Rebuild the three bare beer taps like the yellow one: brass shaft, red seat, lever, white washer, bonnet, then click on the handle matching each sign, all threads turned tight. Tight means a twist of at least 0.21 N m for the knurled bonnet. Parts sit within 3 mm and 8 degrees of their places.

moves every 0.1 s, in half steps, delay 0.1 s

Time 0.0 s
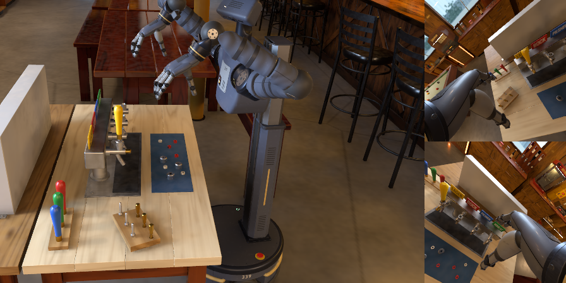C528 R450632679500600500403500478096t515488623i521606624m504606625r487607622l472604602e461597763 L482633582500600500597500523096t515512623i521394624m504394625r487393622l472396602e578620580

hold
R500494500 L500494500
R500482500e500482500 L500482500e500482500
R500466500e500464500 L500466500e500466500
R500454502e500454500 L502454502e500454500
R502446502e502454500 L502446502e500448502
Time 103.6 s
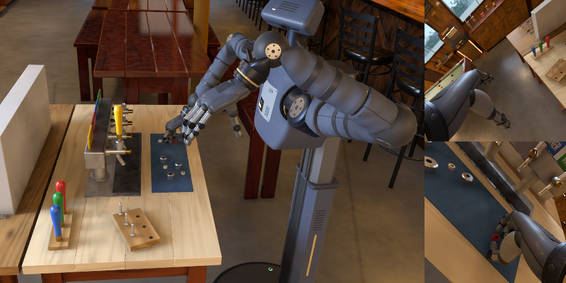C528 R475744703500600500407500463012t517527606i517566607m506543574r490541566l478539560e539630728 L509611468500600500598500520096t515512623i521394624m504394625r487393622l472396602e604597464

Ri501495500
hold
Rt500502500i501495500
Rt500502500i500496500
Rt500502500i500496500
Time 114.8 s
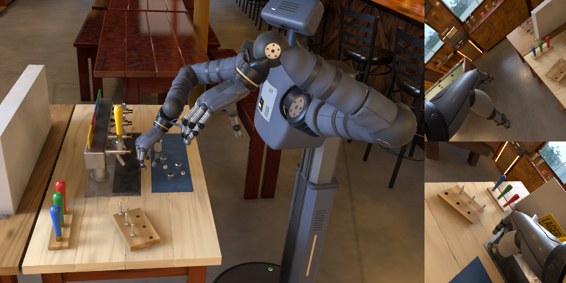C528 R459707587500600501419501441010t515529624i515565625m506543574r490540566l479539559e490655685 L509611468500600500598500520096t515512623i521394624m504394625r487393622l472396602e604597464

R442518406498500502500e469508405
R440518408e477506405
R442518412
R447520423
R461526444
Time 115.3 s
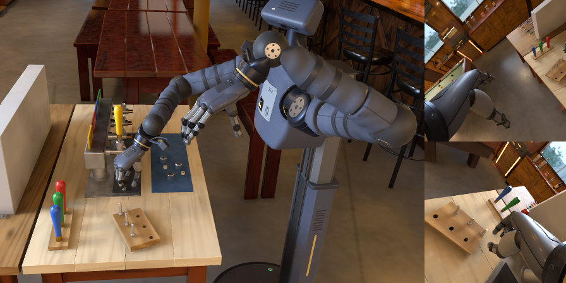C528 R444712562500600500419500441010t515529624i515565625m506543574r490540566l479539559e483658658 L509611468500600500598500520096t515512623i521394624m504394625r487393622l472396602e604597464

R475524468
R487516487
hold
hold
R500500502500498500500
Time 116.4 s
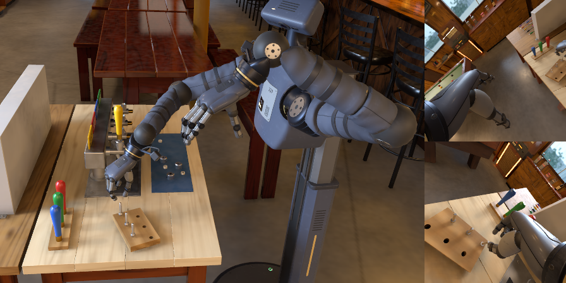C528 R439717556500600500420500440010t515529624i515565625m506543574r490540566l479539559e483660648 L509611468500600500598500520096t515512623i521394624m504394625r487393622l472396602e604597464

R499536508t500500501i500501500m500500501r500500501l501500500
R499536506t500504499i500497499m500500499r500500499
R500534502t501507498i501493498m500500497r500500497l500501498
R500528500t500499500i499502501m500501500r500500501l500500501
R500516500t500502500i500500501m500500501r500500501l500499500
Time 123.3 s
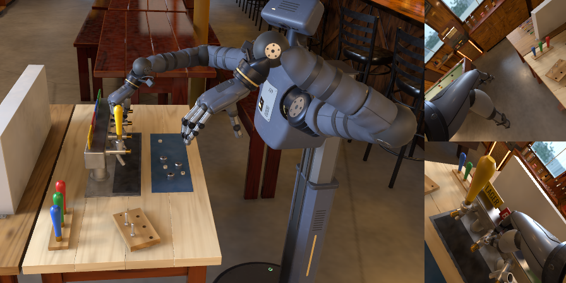C528 R426689642500600500418500443000t515539624i516557625m507545563r490543556l478542551e505640709 L509611468500600500598500520096t515512623i521394624m504394625r487393622l472396602e604597464

R502502500
hold
hold
Rt502509497i501492497
Rt500503499i500497499
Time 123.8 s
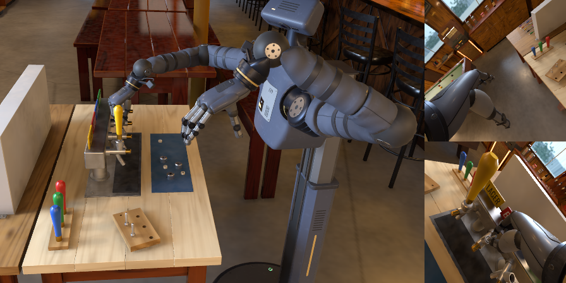C528 R426690642500600500418500443000t515539624i516557625m507545563r490543556l478542551e505639710 L509611468500600500598500520096t515512623i521394624m504394625r487393622l472396602e604597464

Rt500499500i500501500
Rt500498500i500502500
Rt500497500i500503500
Rt500496500i500504500
Rt500492500i499506500m500498503r500500503l501498502
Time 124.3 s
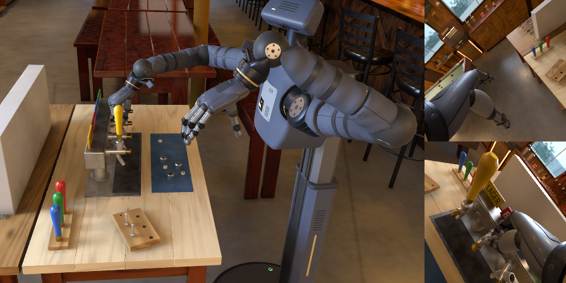C528 R426690642500600500418500443000t515537624i516559625m507545563r490543556l478542551e505639710 L509611468500600500598500520096t515512623i521394624m504394625r487393622l472396602e604597464

Ri499504500m500499504r500499504l501497503
Rm500499508r500498507l500498506
Rr500499504
R500496500m500500503r500501504l500500503
R500474500m500500502r500500502l501500502
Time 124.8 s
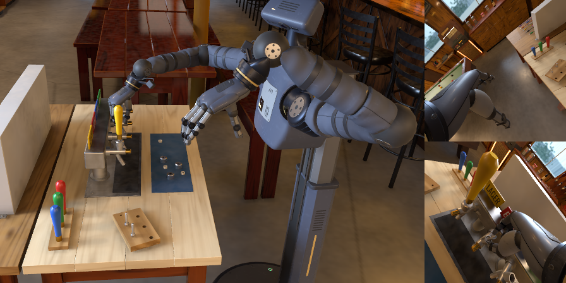C528 R426690642500600500418500443010t515529624i515564625m507543570r490541562l478539557e505639710 L509611468500600500598500520096t515512623i521394624m504394625r487393622l472396602e604597464

R506456497498502500500m500500502r500500502l501500502
R532474479498506500500
R564508460500510500500m499500502r500499501
R581534449502512500500r500499501
R583546445500512500500
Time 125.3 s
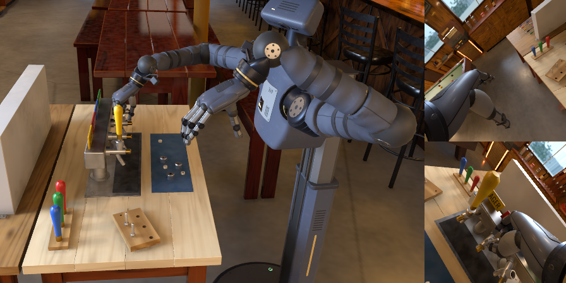C528 R433685637500600500416500446010t515529624i515564625m507543573r490541565l479539559e506638711 L509611468500600500598500520096t515512623i521394624m504394625r487393622l472396602e604597464

R582552443500512500500
R578550439500512500500
R569548430500512498500
R558544419498514498500e462544450
R541540407500514500500e450548431
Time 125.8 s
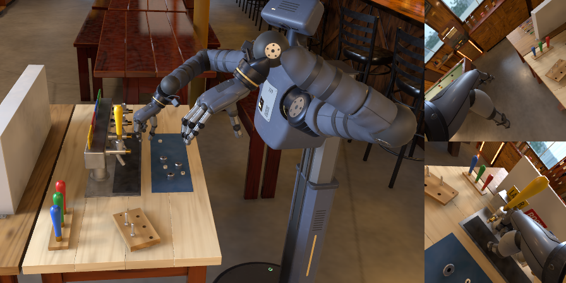C528 R454698622500600500410500456010t515529624i515564625m506543574r490540566l479539559e505646708 L509610468500600500598500520096t515512623i521394624m504394625r487393622l472396602e604597464

R527536398500514500500e444552410
R510530392500516500500
R498526391500516500500
R488520392500514500500
R480516394500514500500
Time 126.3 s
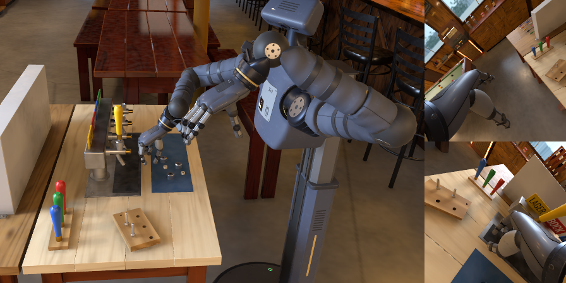C528 R459707595500600500405500469010t515529624i515564625m506543574r490540566l479539559e492659684 L509611468500600500598500520096t515512623i521394624m504394625r487393622l472396602e604597464

R474512393500514500500e471516383
R470512393500512502500e477508383
R470512395500512502500e487504384
R470510395500512500500
R469510399500512500500
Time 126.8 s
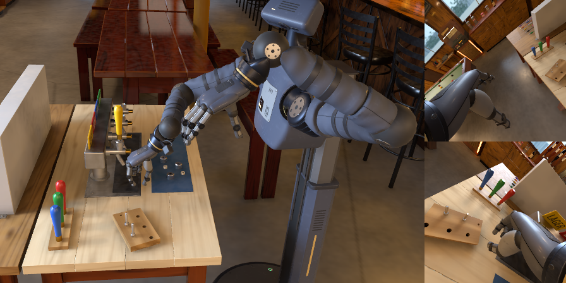C528 R453711566500600500402500481010t515529624i515564625m506543574r490540566l479539559e485664652 L509611468500600500598500520096t515512623i521394624m504394625r487393622l472396602e604597464

R472514407498512502500
R480520432498508502500
R488522459
R494516483
hold
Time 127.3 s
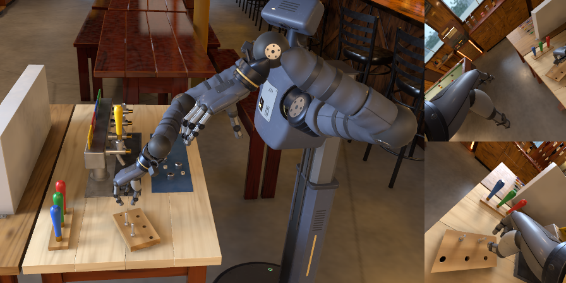C528 R447716545500600500401500489010t515529624i515564625m506543574r490540566l479539559e488664628 L509611468500600500598500520096t515512623i521394624m504394625r487393622l472396602e604597464

hold
hold
hold
hold
hold
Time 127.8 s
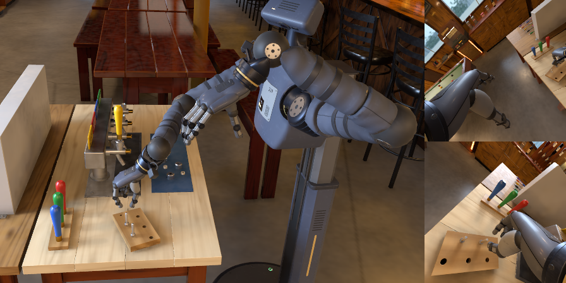C528 R446716545500600500401500488010t515529624i515564625m506543574r490540566l479539559e488665627 L509611468500600500598500520096t515512623i521394624m504394625r487393622l472396602e604597464

hold
R498514500t500502500i500498500
R498530498t500506499i501494499m500501499r500500499l500500499
R500536498t500502500i500499500m500501501r500500501l500500501e507510493
R500534498t500506499i500495499m500500499r500500499l500500499e505506492
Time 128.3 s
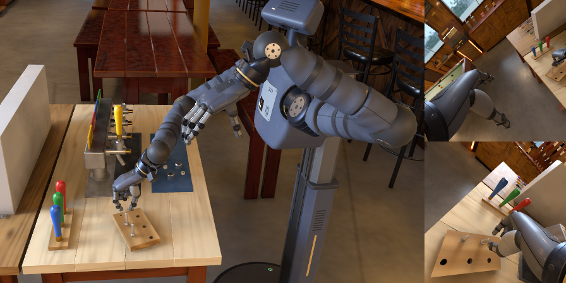C528 R446720544500600500401500488005t515532624i516561625m506543573r490540565l479539559e489666627 L509611468500600500598500520096t515512623i521394624m504394625r487393622l472396602e604597463

R500532500t499500500i499500500m500500501r500500501l500500501e503504494
R500528500t500505499i500495499m500500499r500500499l500500499e503502494
R500516502t500498501i500502501m500500501r500500501l500500501e500500496
Re498498500
hold
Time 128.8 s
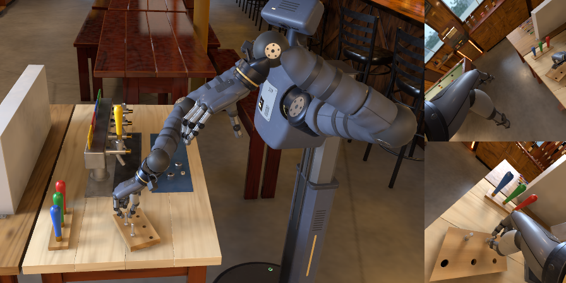C528 R446727544500600500401500489002t515534624i516560625m506543574r490540566l478539559e490667626 L509611468500600500598500520096t515512623i521394624m504394625r487393622l472396602e604597463

R500500500
Rt500505500i500496500
Rt500506500i500495500
Rt500506500i501494500
Rt500505500i501494500
Rt500503499i500496499
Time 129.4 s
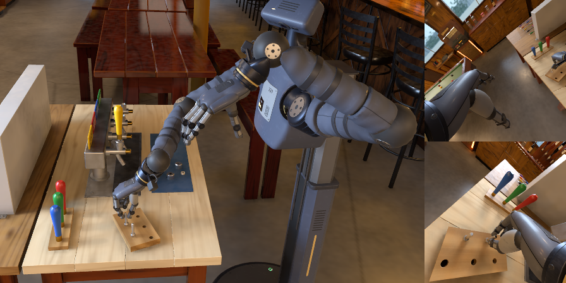C528 R446727544500600500401500489000t515537625i516558626m506543574r490540566l478539560e489667626 L509611468500600500598500520096t515512623i521394624m504394625r487393622l472396602e604597464

Rt501508497i501492497m500500498r500500498l501500498
Rt501512495i502489495m500500497r500500497
Rt501513495i502488495m500500497l501501497
R500496500t501513495i502487495m500500497r500500497
R500476500t501513496m500500497r500500497l501500497
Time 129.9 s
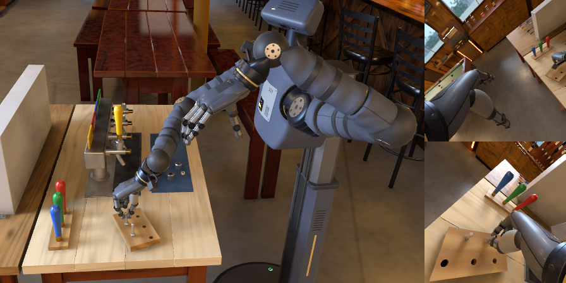C528 R446727544500600500401500488000t515538624i516556625m506544572r490540564l479539558e489667626 L509611468500600500598500520096t515512623i521394624m504394625r487393622l472396602e604597464

R500452502m500500497l500500498
R500436504m500500497r500500497l500500498
R501434512m500500497l500500498
R507440537502498500500
R512450563502494500500m500500497r500501497l500501498e477484572
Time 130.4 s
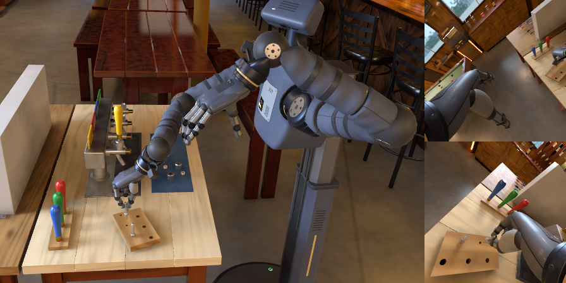C528 R446715545500600500401500489000t515538624i516556625m506544567r490540560l479540554e486663628 L509611468500600500598500520096t515512623i521394624m504394625r487393622l472396602e604597464

R518460588500492500500e481488599
R521468602500490498500e488490611
R522470608500490498500m500501498r500501499l500501499e497490618
R522470608500488498500e505486619
R522470608500488500500e513482618
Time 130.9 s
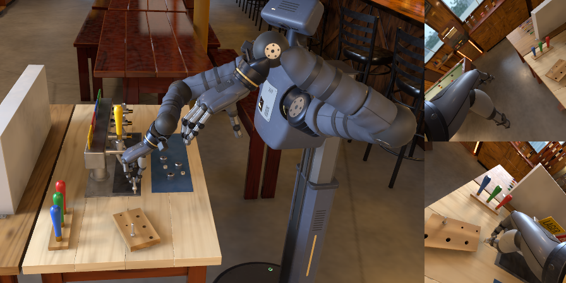C528 R451704568500600500402500481000t515538624i516556625m506544564r490541557l478541552e483660654 L509611468500600500598500520096t515512623i521394624m504394625r487393622l472396602e604597464

R522472608500490500500t502513496r499501499l500501499e521478616
R522472608500490498500
R520472608500488498500
R516470610502488498500
R510470609502488498500
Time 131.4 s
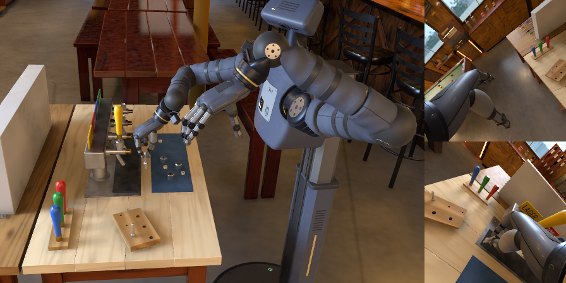C528 R456697596500600499404499471000t515539625i516556625m506545563r490542556l478542551e489654685 L509611468500600500598500520096t515512623i521394624m504394625r487393622l472396602e604597464

R504470609500488500500e567450605
R498470608500488500500e575444601
R490470608500488498500
R482470607500488498500
R468472604500488500500
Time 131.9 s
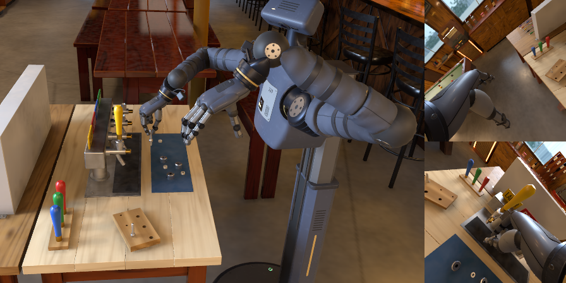C528 R457689625500600500408500461000t515539625i516556625m506545563r490542556l478542551e508641711 L509611468500600500598500520096t515512623i521394624m504394625r487393622l472396602e604597463

R457472600500490500500
R443474593500490500500
R432476586500490500500
R422478579500488500500
R419478575500488500500
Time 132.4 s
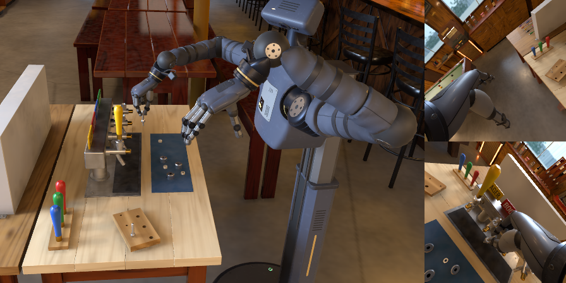C528 R445681651500600500412500452000t515539625i516556625m506545563r490542556l478542551e521633721 L509610468500600500598500520096t515512623i521394624m504394625r487393622l472396602e604597463

R419480571502488500500
R423484567502488500500
R441494551
R461502535
R482504518502498502500
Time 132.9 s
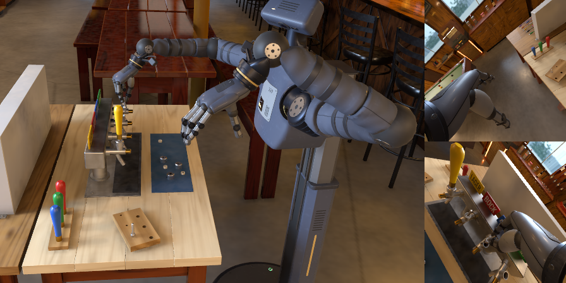C528 R425677669501600499417500444000t515539625i516556625m506545563r490542556l478542551e515634718 L509611468500600500598500520096t515512623i521394624m504394625r487393622l472396602e604597463

R495502506
hold
hold
hold
hold
hold
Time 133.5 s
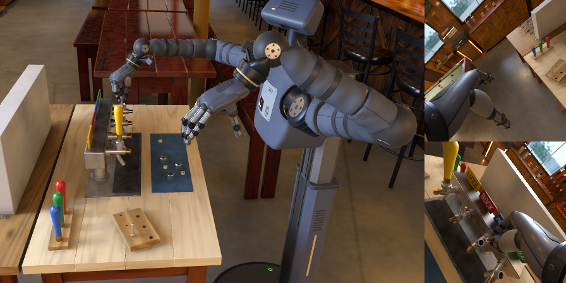C528 R422678671500600500418500443000t515539625i516556625m506545563r490542556l478542551e514635717 L509611468500600500598500520096t515512623i521394624m504394625r487393622l472396602e604597464

R500516500e498496500
R500530500
R500530502
R500526502
R500522500
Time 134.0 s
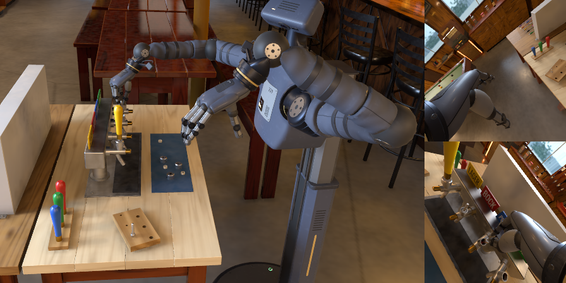C528 R422683671500600500418500443000t515539625i516556625m506545563r490542556l478542551e514635717 L509611468500600500598500520096t515512623i521394624m504394625r487393622l472396602e604597464

R500520498
R500512500
R500504500
hold
hold
R502506500
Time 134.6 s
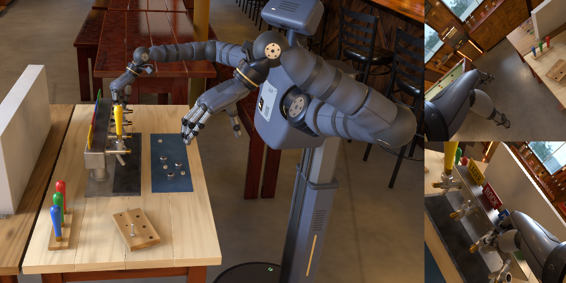C528 R422686671500600500418500443000t515539625i516556625m506545563r490542556l478542551e514636717 L509611468500600500598500520096t515512623i521394624m504394625r487393622l472396602e604597464

R502512500
R502516502
R500516502
R500510500
hold
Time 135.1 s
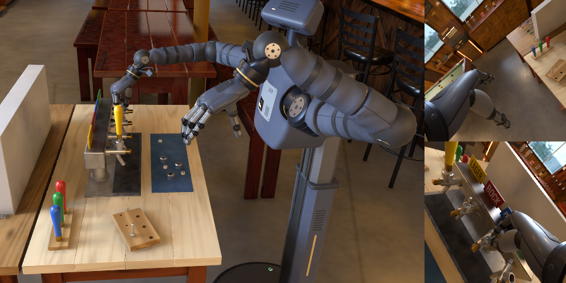C528 R422690671500600500418500443000t515539625i516556625m506545563r490542556l478542551e514637717 L509611468500600500598500520096t515512623i521394624m504394625r487393622l472396602e604597464

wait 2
Rt501507498i501494498
Rt501500500i500499500
Rt500498500i500502500
Rt500497500i500503500
Rt500497500i500504500
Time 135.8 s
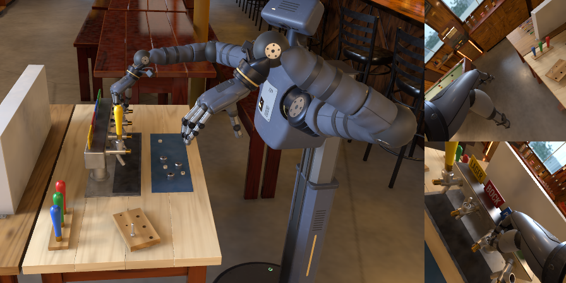C528 R422690671500600500418500443000t515537625i516557626m506545563r490542556l478542551e514637717 L509611468500600500598500520096t515512623i521394624m504394625r487393622l472396602e604597464

Rt500492500i499507500m500500502r500499502l500499501
Rm500501504r501497503l501498505
Rt500495500m500500505r500498506l500499503
Rm500498508r500499504l501498505
Rm500497505r500500503l500500503
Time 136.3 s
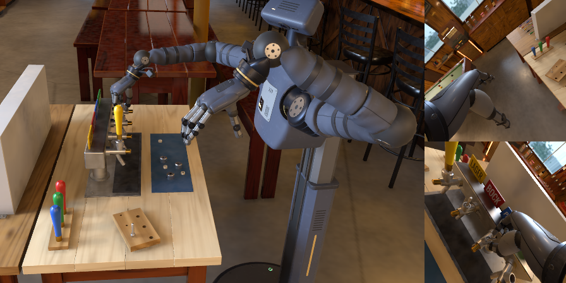C528 R422690671500600500418500443011t515529625i515565626m506545567r490540559l478541554e514637717 L509611468500600500598500520096t515512623i521394624m504394625r487393622l472396602e604597464

R502486500m500499504r500500502l500500502
R502462500m500500502r500500502l500500502
R514456481r500500502
R537474449m500501502r500500502
R555496425r500500502l501500501
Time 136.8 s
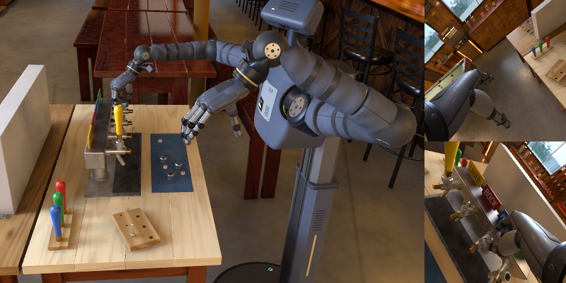C528 R423684670500600500418500443011t515528625i515565626m506543573r490540564l478540558e515635717 L509611468500600500598500520096t515512623i521394624m504394625r487393622l472396602e604597464

R562512415
R564520412
R567522410r500500501l500499501
R567522410498498498500e489504493
R564522412e481512486
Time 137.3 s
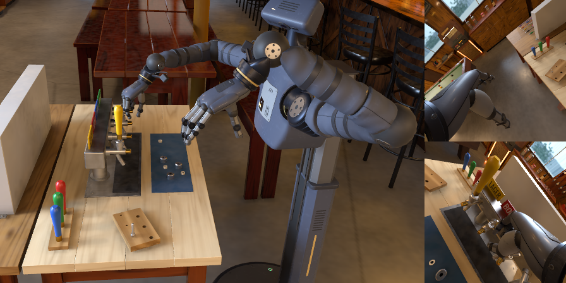C528 R439686648499600501418500443011t515528625i515565626m506544574r490540566l479540559e516636718 L509611468500600500598500520096t515512623i521394624m504394625r487393622l472396602e604597464

R561522409e474522480
R559524407500500500500e465528471
R555522405e455528462
R549522402
R542522397
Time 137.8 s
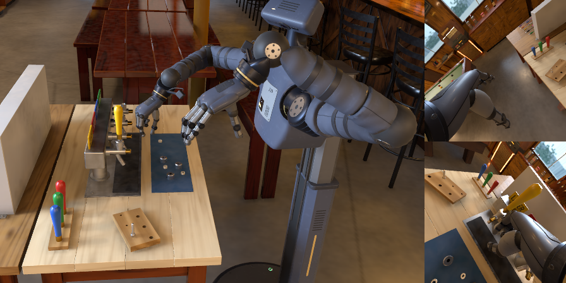C528 R456693624500600500418500442011t515528625i515565626m506544574r490540566l478539560e508642712 L509611468500600500598500520096t515512623i521394624m504394625r487393622l472396602e604597463

R534524395
R526526394500498500500
R520526393
R512524393e451536401
R502524392e457530398
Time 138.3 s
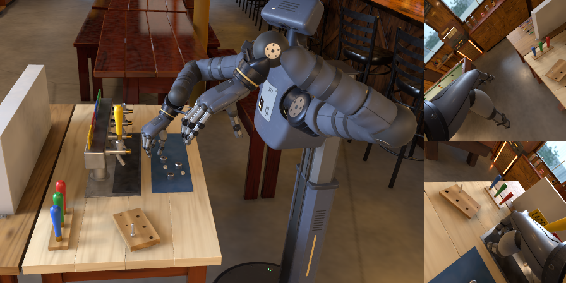C528 R464699596500600500419500442011t515528625i515565626m506544574r490540566l478539560e493654691 L509611468500600500598500520096t515512623i521394624m504394625r487393622l472396602e604597464

R494524391e466528394
R486524390e474524395
R480524392e479518396
R476522393e485514396
R476522395498498502500e493510397
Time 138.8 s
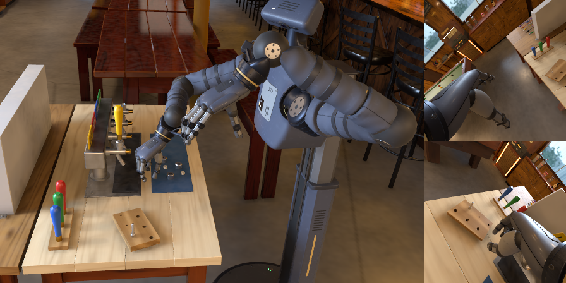C528 R462706567501600501419501442011t515528625i515565626m506544574r490540566l478539560e484661662 L509611468500600500598500520096t515512623i521394624m504394625r487393622l472396602e604597463

R474522395e499506398
R473522397e506502396
R475524401
R479526420
R485528446
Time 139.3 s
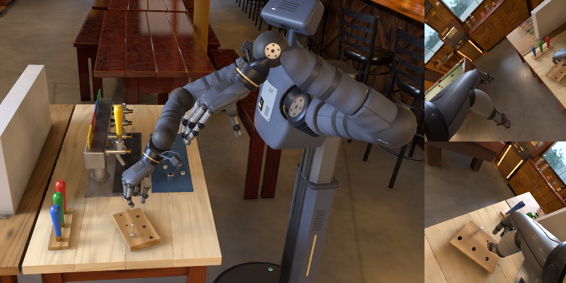C528 R455712539500600500419500441011t515528625i515565626m506544574r490540566l478539560e485662634 L509611468500600500598500520096t515512623i521394624m504394625r487393622l472396602e604597464

R490522473
R495512491
hold
hold
hold
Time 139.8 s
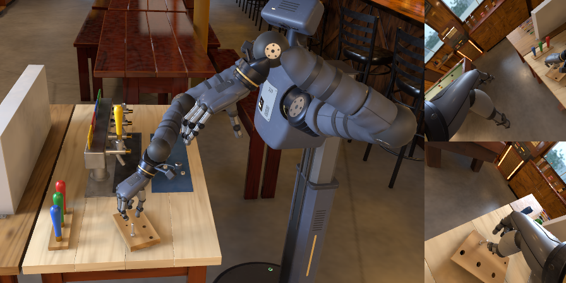C528 R453716531500600500419500441011t515528625i515565626m506544574r490540566l478539560e487663625 L509611468500600500598500520096t515512623i521394624m504394625r487393622l472396602e604597463

hold
hold
hold
R500514500t500502500i500498500e496492498
R502528500t500507498i500494498m500500499r500501499l501500499e494488495
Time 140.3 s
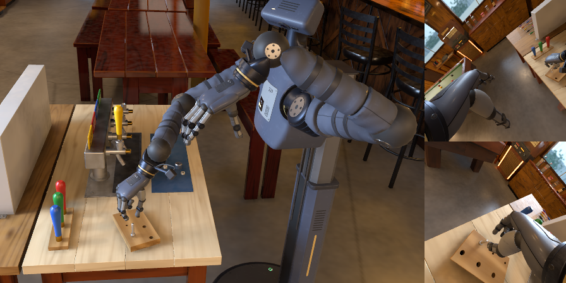C528 R453717531500600500419500441011t515528625i515565626m506544574r490540566l478539560e487663626 L509611468500600500598500520096t515512623i521394624m504394625r487393622l472396602e604597463

R502536500t500503500i500497500m500499500r500501500l501500500e501498494
R502534500500500498500t500505499i501496499l500500499
R502532500t500507498i501493498m500500498r500500498l500501498
R500528502t500499500i500501500m499500500r500499500l500500501
R500518502i499503501m500500501r500500501l500500501
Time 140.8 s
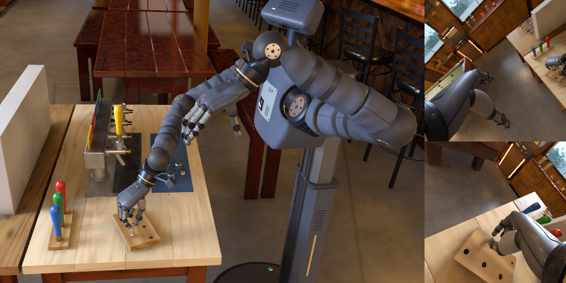C528 R454726531501600500419501441000t515536623i516557624m507543573r490540565l479539558e488663624 L509611468500600500598500520096t515512623i521394624m504394625r487393622l472396602e604597463

hold
R500500500
hold
Rt500504500i501496500
Rt500505500
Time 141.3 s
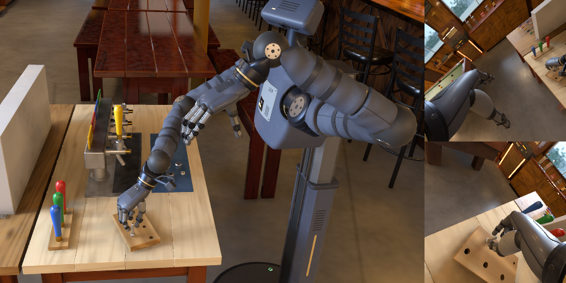C528 R453727531501600500419500441005t515532624i515561625m507543575r490540566l478539560e489664624 L509611468500600500598500520096t515512623i521394624m504394625r487393622l472396602e604597463

Rt500505500i501495500
Rt500504500i500495500
Rt500504500
Rt500503499i500497499m500500499r500500499
Rt501507497i501494497m500500498r500500498l501500498
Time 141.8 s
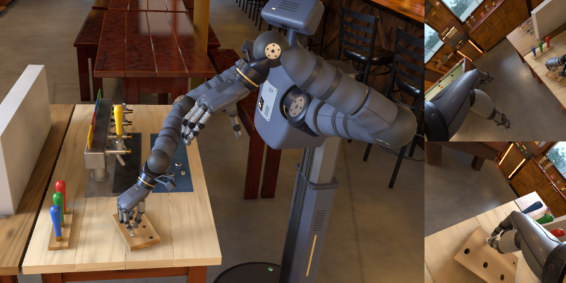C528 R453727531501600500419500441000t515537625i516556626m507543575r490540566l478539560e489664624 L509611468500600500598500520096t515512623i521394624m504394625r487393622l472396602e604597463

Rt501512495i502489495m500500497r500500497l501500497
R500496500m500500497r500500497
R500474500m500500497r500500497l501500497
R500452500m500500497r500500497
R500436504t501507498i501493498m500500497r500500497l501500498
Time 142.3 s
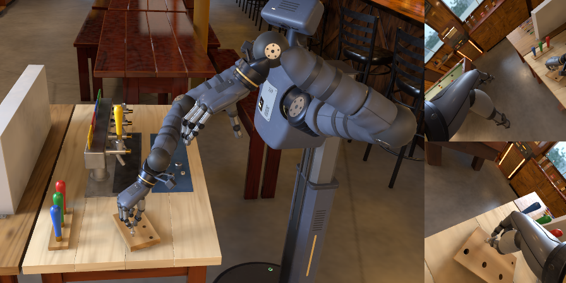C528 R453724531501600500419500441000t515538624i516555625m507543571r490540562l479539556e488664624 L509611468500600500598500520096t515512623i521394624m504394625r487393622l472396602e604597463

R503434514t501504499i500496499m500500497r500500497l500500498
R510440539m500500497r500501498e476474546
R516452566l500501499e475480570
R522464590i501495498m500501498e479488592
R524472605t501506498i501494498r499501499l500501499e488496603
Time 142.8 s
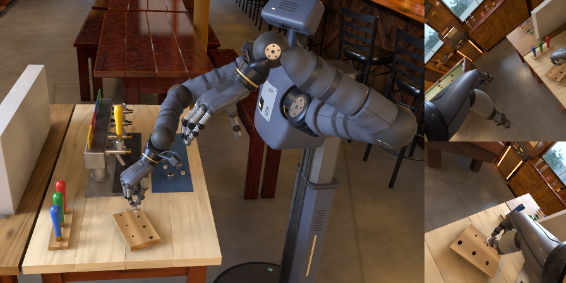C528 R456709541500600500419500441000t515538624i516556625m507544566r490541559l479540554e483658634 L509611468500600500598500520096t515512623i521394624m504394625r487393622l472396602e604597463

R526474611t501508498i501493498m500501498l500501499e494490608
R526474611t502509497i502492497m500500498r500501498l500501498
R526476609t502510497i502490497r500501498
R524476611t502511497i502489496m500500498
R518476612r500501499
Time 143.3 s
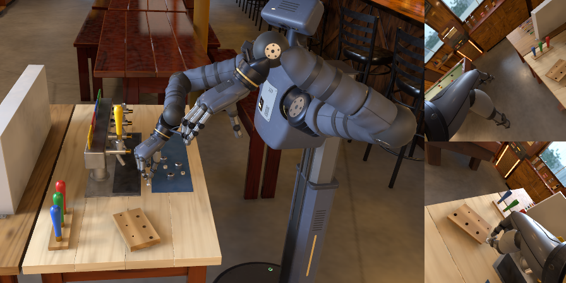C528 R462702569500600499419500441000t515538624i517556625m507545564r490542557l479541552e482655663 L509611468500600500598500520096t515512623i521394624m504394625r487393622l472396602e604597463

R512476614i501489496e532472609
R504476613t502511496l500501499e538462608
R496476612500502500500
R488476611
R482478611t502507498i501492497
